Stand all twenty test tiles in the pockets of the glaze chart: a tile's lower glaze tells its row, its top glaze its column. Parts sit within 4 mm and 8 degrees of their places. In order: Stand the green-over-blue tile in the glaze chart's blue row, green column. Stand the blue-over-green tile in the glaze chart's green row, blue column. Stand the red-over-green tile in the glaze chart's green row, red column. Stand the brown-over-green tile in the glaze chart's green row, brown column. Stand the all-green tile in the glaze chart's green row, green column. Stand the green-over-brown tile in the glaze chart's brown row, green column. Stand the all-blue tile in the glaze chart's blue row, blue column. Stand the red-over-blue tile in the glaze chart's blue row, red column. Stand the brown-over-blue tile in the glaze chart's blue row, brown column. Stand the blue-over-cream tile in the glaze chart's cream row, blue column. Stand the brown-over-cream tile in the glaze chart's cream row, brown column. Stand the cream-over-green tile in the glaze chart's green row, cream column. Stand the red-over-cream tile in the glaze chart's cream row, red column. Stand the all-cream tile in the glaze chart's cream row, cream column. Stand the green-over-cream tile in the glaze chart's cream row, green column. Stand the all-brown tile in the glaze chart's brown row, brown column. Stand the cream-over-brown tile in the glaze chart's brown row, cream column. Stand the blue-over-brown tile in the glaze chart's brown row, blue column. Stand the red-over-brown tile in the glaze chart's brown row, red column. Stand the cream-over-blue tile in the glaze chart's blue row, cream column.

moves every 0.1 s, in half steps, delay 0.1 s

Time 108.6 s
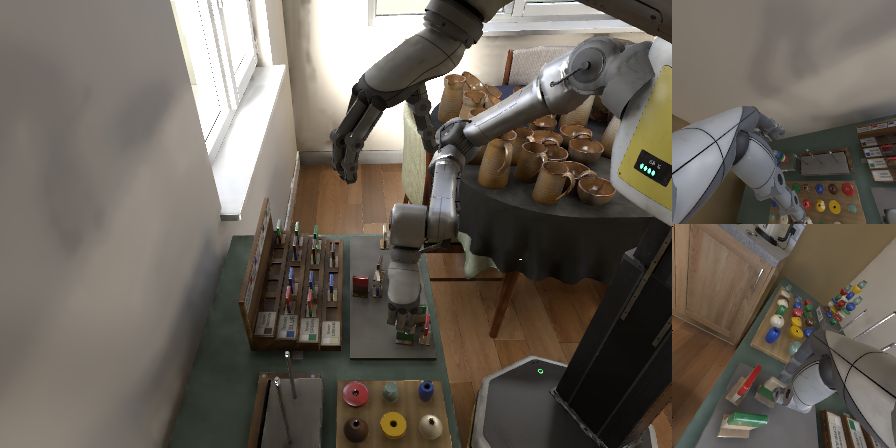C539 R530705406500600495481495402000t516538634i518561636m507547580r489544571e573650510 L511574371500600500591500541104t509510633i525388635m506387635r489387631e594534318

Rt500507498i501491497m500500499r500500498
Rt501513496i502487495m500500496r500500497
Rt501515495i502485494r500500497
Rt502516495i503484494m500500497r500500497
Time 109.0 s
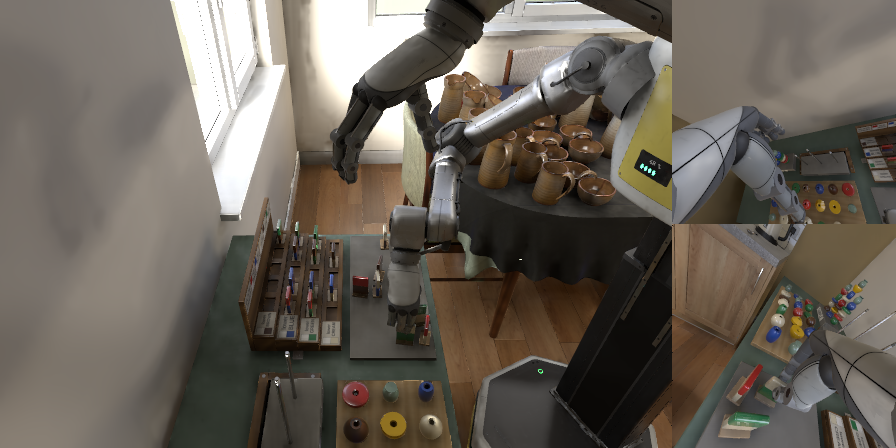C539 R530706405500600495481495402000t517539634i518558636m507547578r489544570e573651510 L511574371500600500591500541104t509510633i525388635m506387635r489387631e594534318

Rt502516494m500500497r500500497
R503490499500504500500t501516494m500500497r500500497
R502478501500512500500t501515495m500500497r500500497
R492458507499526502500t502515495m500500497r500501497
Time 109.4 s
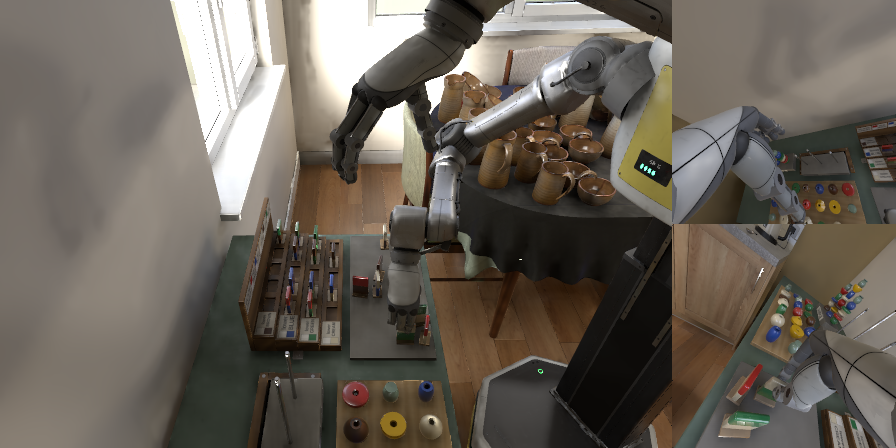C539 R530706406500600495480495402000t517539634i520558636m507547574r489544566e573651510 L511574371500600500591500541104t509510633i525388635m506387635r489387631e594534318

R479446521500538500500
R458450542500546500500t502515495m500500497r500501497
R436460560502550501500e523510509
R423468572502552501500t502515495m500501497r500501498
